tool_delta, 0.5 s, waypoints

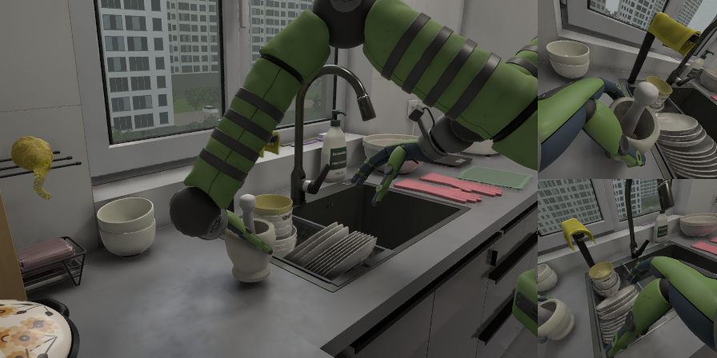R 209 291 879, -63 77 -4, -7 0 100, 118, tips 15 -27 141, 23 110 144, 6 110 144. L -38 377 815, 59 66 46, 62 -1 -78, 96, tips 15 12 144, 23 -99 144, 6 -99 144. Camera 474, 0 29 96, 100 0 0

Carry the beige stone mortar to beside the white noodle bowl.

R500499500500500500500t500501501i500500500m500500500 L503414503501500500486t503475501i499520500m500511499
